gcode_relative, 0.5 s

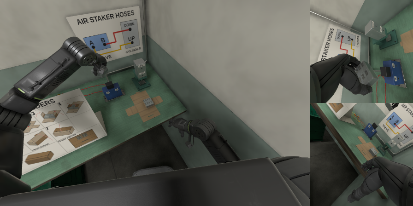R 333 -154 52, 0 0 -100, 79 62 0, 77, tips 13 -5 105, 18 84 106, 3 84 106, -10 84 102, -23 82 89. L 626 219 273, 19 39 -90, -90 43 0, 56, tips 13 -6 105, 18 -75 105, 4 -75 105, -10 -75 102, -23 -71 92. Base. Camera 125 -9 640, 57 -7 -82, -12 -99 0

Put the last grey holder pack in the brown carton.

T1 G91 G1 X-0.1 Y-0.3 Z0.0 A0.0 B0.0 C0.0 S76.6
T2 G91 G1 X-20.5 Y-84.6 Z-67.3 A-4.9 B2.5 C19.5 S41.8
T2 M100 (thumb) 1.1 0.1 0.0
T2 M100 (middle) -1.4 0.4 0.1
